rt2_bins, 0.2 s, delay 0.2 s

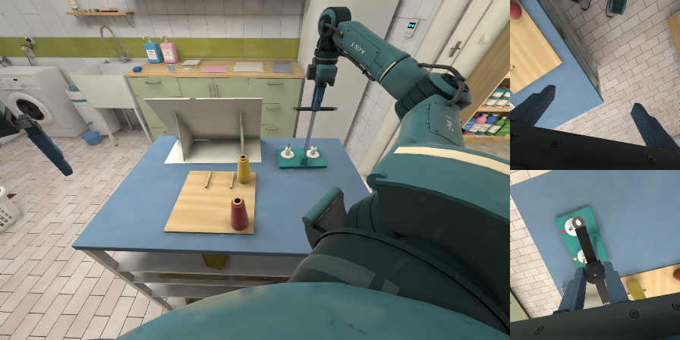R 378 -613 268, 0 0 -100, -66 75 0, 26. L 460 69 318, 0 0 -100, 0 100 0, 110. Base. Head -44 42. Camera 90 -58 509, 54 -52 -67, -69 -72 0

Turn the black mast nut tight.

0 128 128 128 127 127 128 111 128 128 128 128 128 128 0 128 128 128 128 128
